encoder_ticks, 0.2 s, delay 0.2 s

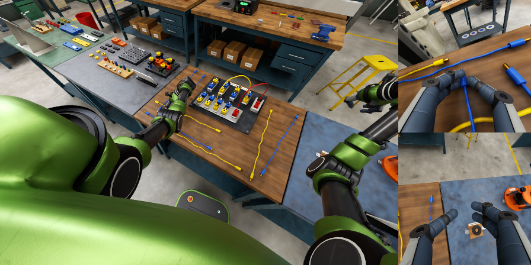R joints 25 49 89 34 -111 87, 716 -471 279, 44 -35 -83, -28 -93 24, 24, tips 0 -21 145, 12 20 146, -12 20 147. L joints 11 45 39 -48 -103 -157, 536 429 17, -85 13 -51, 35 86 -36, 6, tips 0 13 145, 12 -8 147, -12 -14 147. Torso joints 589. Base. Head 22 59. Camera 97 24 718, 47 19 -86, 37 -93 0
2330,2608,3057,2430,784,3040,24,0,-21,145,12,20,146,-12,20,147,2172,2561,2491,1504,876,262,6,0,13,145,12,-8,147,-12,-14,147,589,0,0,2048,2297,2723

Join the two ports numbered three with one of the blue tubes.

2330,2608,3057,2430,784,3040,25,0,-22,145,12,20,147,-12,21,146,2172,2555,2507,1506,869,255,0,0,-17,127,12,14,133,-12,11,134,589,0,0,2048,2297,2723
